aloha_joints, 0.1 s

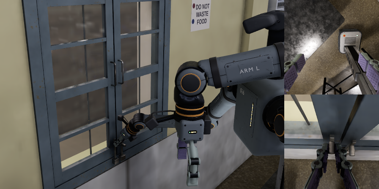R joints 11 36 75 7 -55 -135, 568 -566 965, 48 -47 -74, -71 -71 0, 13. L joints 3 143 113 141 -75 14, 402 337 1347, 0 0 -100, 0 -100 0, 106. Torso joints 879. Camera 556 1000 1766, -7 -94 -32, -100 7 0
[0.050, 2.488, 1.973, 2.460, -1.302, 0.250, 1.00, 0.184, 0.628, 1.306, 0.115, -0.968, -2.348, 0.12, 0.879]

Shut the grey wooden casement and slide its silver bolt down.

[0.047, 2.491, 1.971, 2.463, -1.301, 0.247, 1.00, 0.192, 0.611, 1.277, 0.102, -0.945, -2.352, 0.00, 0.879]
